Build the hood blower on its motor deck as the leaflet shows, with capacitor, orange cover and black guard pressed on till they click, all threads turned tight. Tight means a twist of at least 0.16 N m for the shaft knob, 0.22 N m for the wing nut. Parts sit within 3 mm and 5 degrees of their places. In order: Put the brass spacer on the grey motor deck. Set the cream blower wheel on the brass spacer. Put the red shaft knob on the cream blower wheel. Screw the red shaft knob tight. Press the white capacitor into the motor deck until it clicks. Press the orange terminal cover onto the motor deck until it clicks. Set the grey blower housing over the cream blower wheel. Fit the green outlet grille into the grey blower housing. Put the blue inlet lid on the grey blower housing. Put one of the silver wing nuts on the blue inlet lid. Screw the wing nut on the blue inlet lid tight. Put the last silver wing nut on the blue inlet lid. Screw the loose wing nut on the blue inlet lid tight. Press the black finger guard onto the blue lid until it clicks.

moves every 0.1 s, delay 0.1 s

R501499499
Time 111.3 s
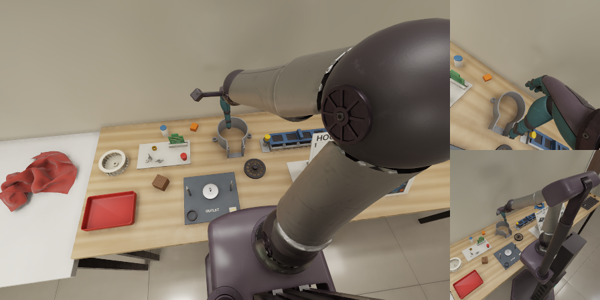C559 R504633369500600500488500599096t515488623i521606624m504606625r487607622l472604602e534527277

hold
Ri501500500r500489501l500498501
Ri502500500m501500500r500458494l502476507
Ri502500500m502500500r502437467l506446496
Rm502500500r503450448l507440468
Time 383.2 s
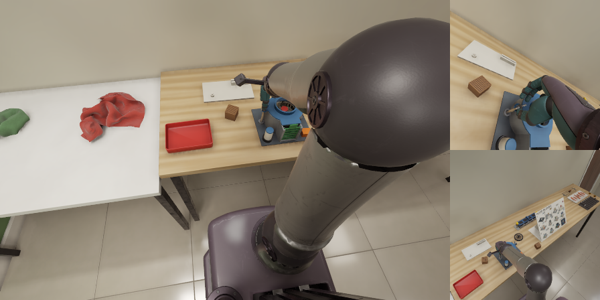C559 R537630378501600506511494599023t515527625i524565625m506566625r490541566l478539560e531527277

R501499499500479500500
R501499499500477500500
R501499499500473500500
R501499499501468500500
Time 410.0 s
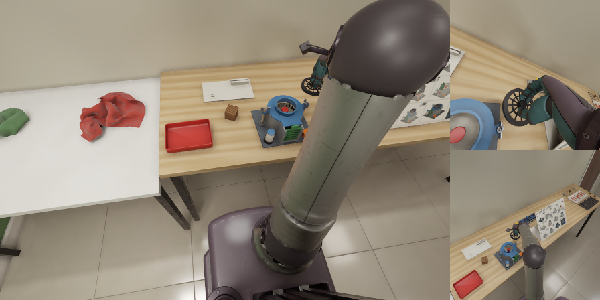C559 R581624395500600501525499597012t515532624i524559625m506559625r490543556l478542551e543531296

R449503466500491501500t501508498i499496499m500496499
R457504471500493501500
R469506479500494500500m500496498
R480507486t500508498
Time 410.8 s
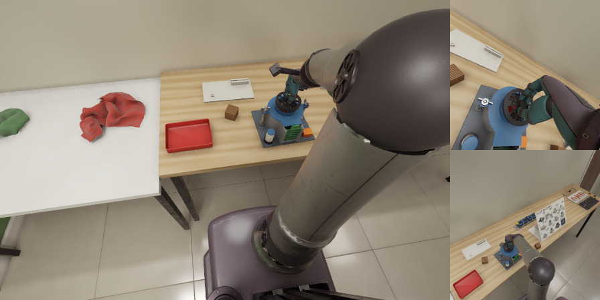C559 R558627380500600501511499599013t514532624i523559625m506559625r490543556l478542551e538527280

hold
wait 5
R500504499500500501500
R500508499499500502500
R500511499
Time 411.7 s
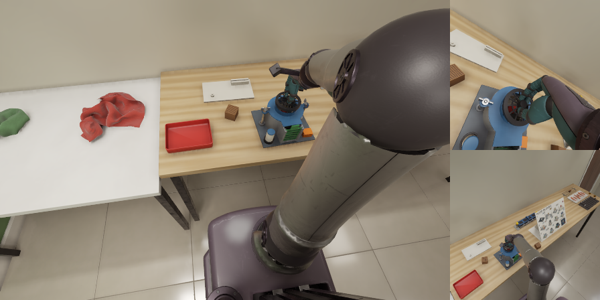C559 R558628380499600501511500599013t514532624i523559625m506559625r490543556l478542551e538527281

R500510499
R500508499
R500507498
hold
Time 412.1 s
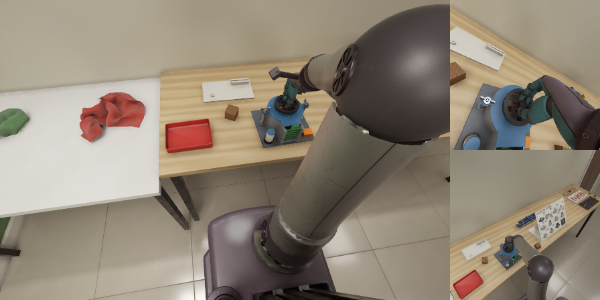C559 R558630380498600500512500599013t514532624i523559625m506559625r490543556l478542551e539528283

hold
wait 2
R500503499
R500506499
R500510499
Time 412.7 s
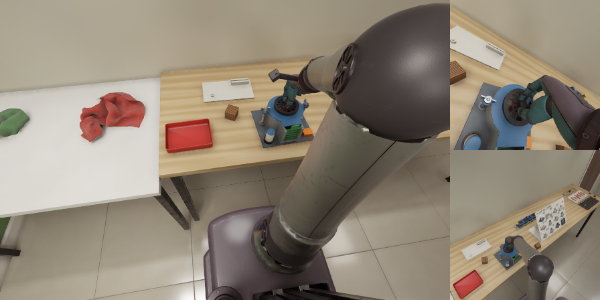C559 R558632380498600500511500599013t514532624i523559625m506559625r490543556l478542551e539528284

R500513499t501510497m500495498
R500516499t501512497i500495498
R500518499t502514496i499495498m499494498
R500518499
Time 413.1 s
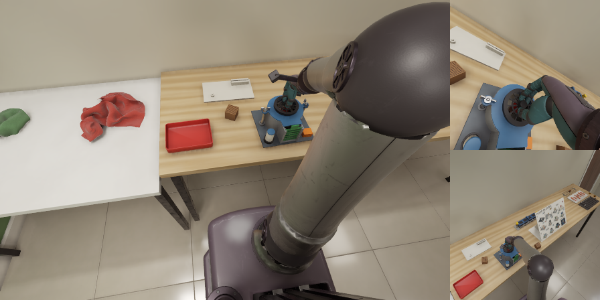C559 R558632381498600501512499599012t514531624i523559625m507559625r490543556l478542551e539528285

hold
hold
hold
R500512499
R500507499
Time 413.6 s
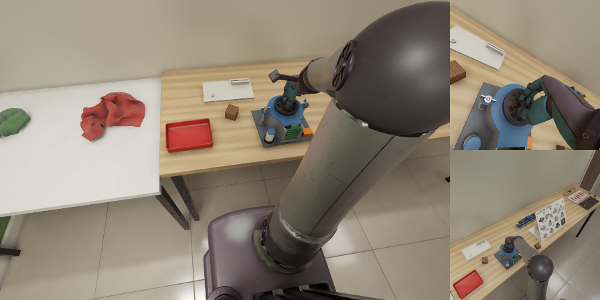C559 R558632381498600500512500599012t514532624i523559625m506559625r490543556l478542551e540528286

R500503499
R500500499
R500499499
hold
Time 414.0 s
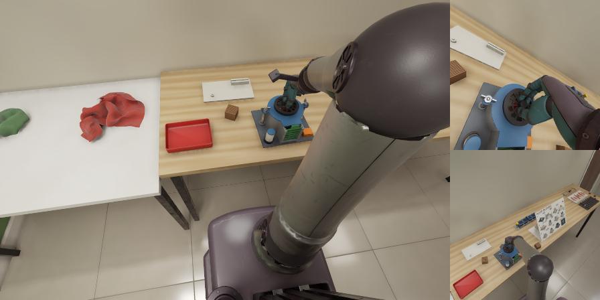C559 R558632380498600500511501599012t514532624i523559625m506559625r490543556l478542551e539528284

R500497500
R500496500t502509498i500496499m500496498
hold
Rt502511497m500495498
Rt502513496i499495498
Rt502514495m500494497
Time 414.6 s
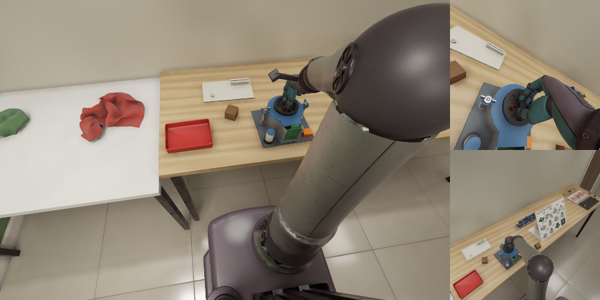C559 R558632380498600500511500599012t514532624i524559625m506559625r490543556l478542551e539528284

hold
Rt502515495i499494498m500492497
Rt501508498i499497499m500496499
R500499499t500500501i500501500m500501500
Rt500498500i500502500m500503500
Rt500497500i500504500m500505500
Rt501495499i500506500m500507500r500499502l500499501
Ri500506501r500496504l501497503
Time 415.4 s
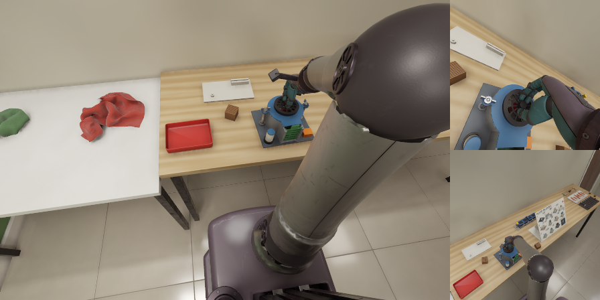C559 R558631380498600500511500599019t514529625i524562625m506563625r490543556l478542551e539528284

Rt501498500r500499505l500499504
Rr500499503l501499503
R501500499i500501500m501500500r500500502l501499505
Rr500501504
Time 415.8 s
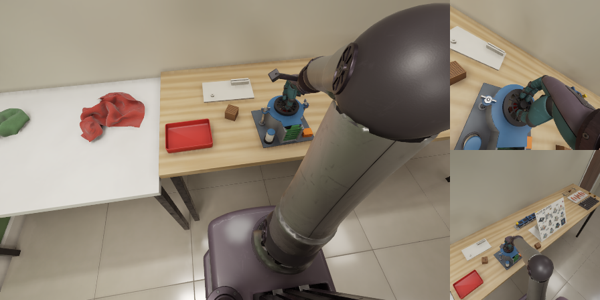C559 R558632380498600500511500599026t515526624i524567626m506567625r490541561l478540555e539528284

R501495499t500489500i500512500m500512500r500501504l500500504
R500487499t500484500i500517500m500517500r500500502
R502475499r500499501
R504463499t500492500r500499501
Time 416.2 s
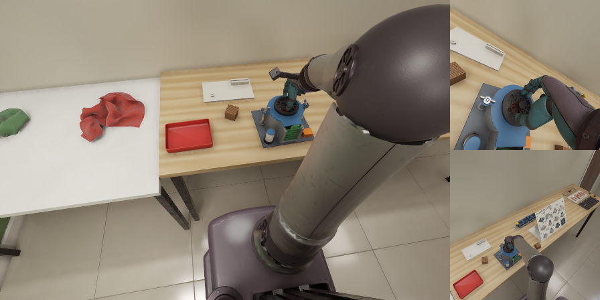C559 R558629380498600500511500599051t515514625i524580626m506580625r490541565l478539559e539528283

R507458498500500499500
R509458498r500500501
R509466498500500499500
R508476498500500499500
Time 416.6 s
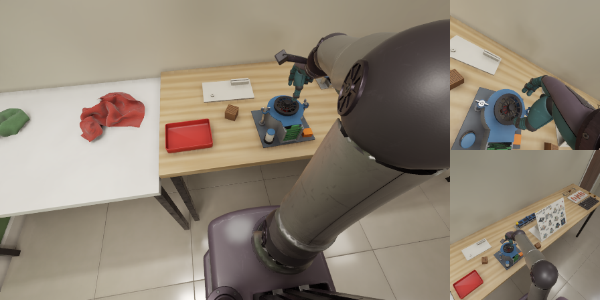C559 R560617380499600500511500599060t515509625i524584626m506584625r490540566l478539560e537527276

R505486498
R503493499
hold
hold
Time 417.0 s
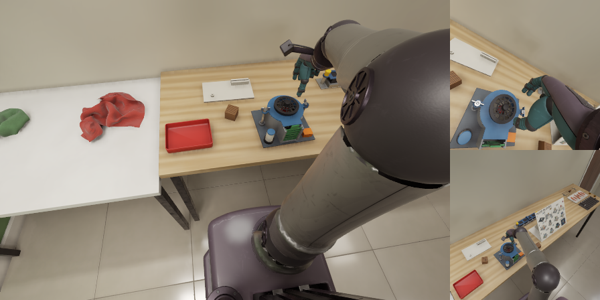C559 R561612379500600500511500599060t515509625i524584626m506584625r490541566l478539560e537526274

hold
hold
hold
hold
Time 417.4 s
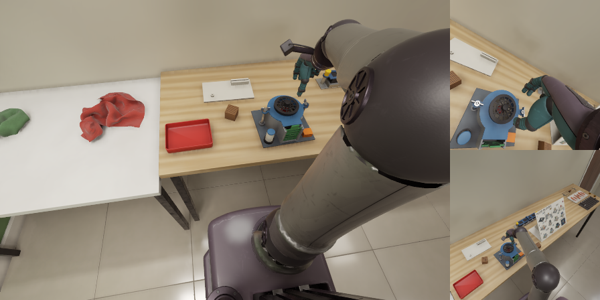C559 R562612379500600500511500599060t515509625i524584626m506584625r490541566l478539560e537526274

hold
hold
R500499499
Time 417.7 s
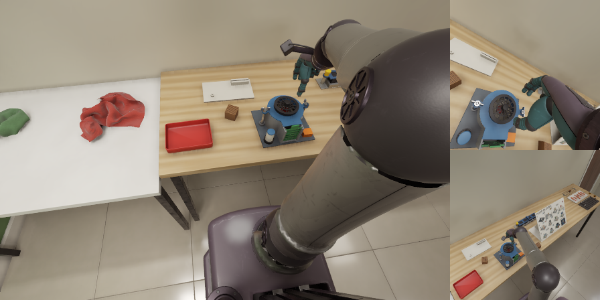C559 R562612379500600500511500599060t515509625i524584626m506584625r490541566l478539560e537526274

done
